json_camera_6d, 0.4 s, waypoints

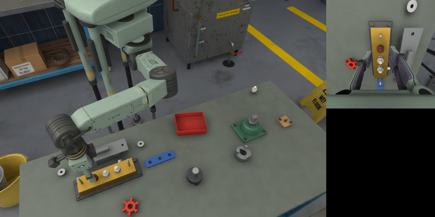R -248 215 753, 3 64 77, -38 -71 60, 44. Base. Camera 1670, -2 -64 -77
{"arm": {"position": [-0.248, 0.215, 0.753], "rotation": [-0.926, 0.306, -0.222, -0.377, -0.705, 0.600], "gripper": 0.044}, "base": [0.000, 0.000, 0.000]}

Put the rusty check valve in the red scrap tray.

{"arm": {"position": [-0.247, 0.242, 0.783], "rotation": [-0.926, 0.303, -0.227, -0.377, -0.704, 0.602], "gripper": 0.044}, "base": [0.000, 0.000, 0.000]}
